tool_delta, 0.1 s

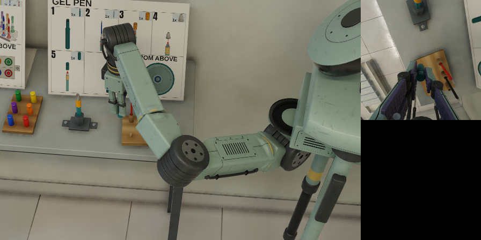R -79 1214 1168, 1 100 0, 34 -1 94, 14. Camera 1341, 5 73 68, 100 -7 0

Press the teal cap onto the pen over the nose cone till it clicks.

R544499468501501500486
